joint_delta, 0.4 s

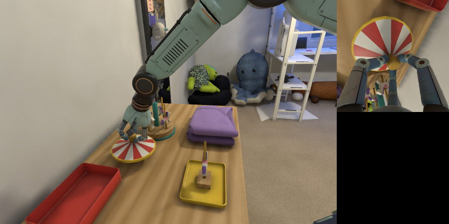R joints 4 48 75 -15 24 31, 688 -78 99, 41 -14 -90, 83 -34 44, 24, tips 0 -19 146, 18 11 146, -18 10 146. Torso joints 254. Base. Camera 380 435 464, 27 -86 -43, -96 -27 -7

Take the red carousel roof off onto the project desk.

R497538492476470528485t500526485i466480475m533483476 B500500500
